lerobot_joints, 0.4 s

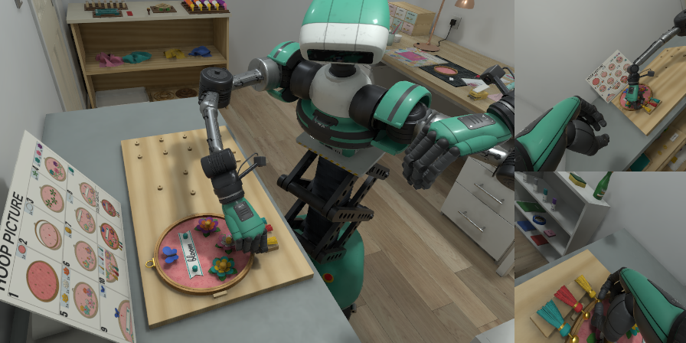R joints 108 8 -98 65 118 -52 -33, 571 136 853, -3 2 -100, 14 99 2, 1, tips 18 34 107, 19 55 108, 6 45 64, -10 42 57, -22 42 52. L joints 85 89 -24 99 118 -87 -16, 440 382 1157, 20 -16 -97, -77 59 -26, 12, tips 15 -33 125, 21 -60 125, 4 -60 126, -12 -61 122, -28 -63 109. Torso joints 151. Base. Camera 969 501 1504, -58 -53 -61, -71 70 6
{"right_j1.pos": 108.0, "right_j2.pos": 7.9, "right_j3.pos": -97.9, "right_j4.pos": 65.3, "right_j5.pos": 117.7, "right_j6.pos": -51.9, "right_j7.pos": -32.7, "right_grip.pos": 1, "right_thumb_x.pos": 18.0, "right_thumb_y.pos": 34.0, "right_thumb_z.pos": 106.5, "right_index_x.pos": 18.9, "right_index_y.pos": 55.0, "right_index_z.pos": 108.4, "right_middle_x.pos": 6.3, "right_middle_y.pos": 44.5, "right_middle_z.pos": 64.2, "right_ring_x.pos": -10.4, "right_ring_y.pos": 42.2, "right_ring_z.pos": 57.0, "right_little_x.pos": -22.5, "right_little_y.pos": 41.6, "right_little_z.pos": 51.7, "left_j1.pos": 85.3, "left_j2.pos": 88.8, "left_j3.pos": -23.7, "left_j4.pos": 99.1, "left_j5.pos": 117.8, "left_j6.pos": -87.2, "left_j7.pos": -15.6, "left_grip.pos": 12, "left_thumb_x.pos": 14.7, "left_thumb_y.pos": -33.3, "left_thumb_z.pos": 124.7, "left_index_x.pos": 21.0, "left_index_y.pos": -60.1, "left_index_z.pos": 125.3, "left_middle_x.pos": 4.1, "left_middle_y.pos": -60.3, "left_middle_z.pos": 125.6, "left_ring_x.pos": -12.5, "left_ring_y.pos": -61.1, "left_ring_z.pos": 121.8, "left_little_x.pos": -27.5, "left_little_y.pos": -63.0, "left_little_z.pos": 109.3, "t1.pos": 151.0, "forward.pos": 0.0, "left.pos": 0.0, "turn_left.pos": 0.0}

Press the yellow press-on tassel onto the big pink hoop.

{"right_j1.pos": 108.9, "right_j2.pos": 8.2, "right_j3.pos": -97.2, "right_j4.pos": 65.7, "right_j5.pos": 117.8, "right_j6.pos": -52.9, "right_j7.pos": -32.1, "right_grip.pos": 13, "right_thumb_x.pos": 17.8, "right_thumb_y.pos": 24.3, "right_thumb_z.pos": 107.4, "right_index_x.pos": 17.8, "right_index_y.pos": 66.8, "right_index_z.pos": 108.4, "right_middle_x.pos": 6.3, "right_middle_y.pos": 43.5, "right_middle_z.pos": 68.0, "right_ring_x.pos": -10.4, "right_ring_y.pos": 41.2, "right_ring_z.pos": 58.9, "right_little_x.pos": -22.5, "right_little_y.pos": 41.7, "right_little_z.pos": 52.6, "left_j1.pos": 85.3, "left_j2.pos": 88.9, "left_j3.pos": -23.7, "left_j4.pos": 99.1, "left_j5.pos": 117.8, "left_j6.pos": -87.2, "left_j7.pos": -15.7, "left_grip.pos": 13, "left_thumb_x.pos": 14.6, "left_thumb_y.pos": -32.9, "left_thumb_z.pos": 124.6, "left_index_x.pos": 21.0, "left_index_y.pos": -60.1, "left_index_z.pos": 125.6, "left_middle_x.pos": 4.1, "left_middle_y.pos": -60.5, "left_middle_z.pos": 125.7, "left_ring_x.pos": -12.5, "left_ring_y.pos": -60.8, "left_ring_z.pos": 121.8, "left_little_x.pos": -27.3, "left_little_y.pos": -63.4, "left_little_z.pos": 109.3, "t1.pos": 151.0, "forward.pos": 0.0, "left.pos": 0.0, "turn_left.pos": 0.0}
